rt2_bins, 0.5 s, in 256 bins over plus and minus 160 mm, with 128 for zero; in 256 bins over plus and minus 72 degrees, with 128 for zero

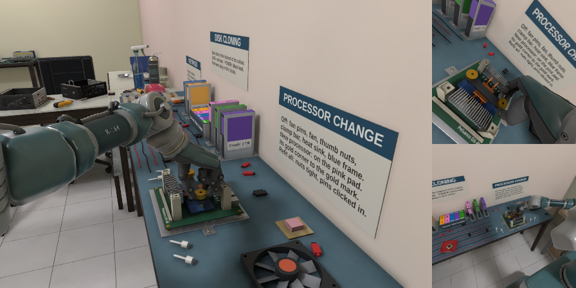R 556 -199 67, 1 0 -100, 99 13 1, 19, tips 14 30 124, 25 62 125, 6 66 125, -10 43 56, -22 42 51. Base. Camera 371 -772 429, 34 86 -38, 93 -37 -1

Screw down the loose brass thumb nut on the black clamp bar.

0 128 128 128 128 128 128 162 128 121 128 128 136 128 128 132 128 128 125 131 128 128 130 128 128 128
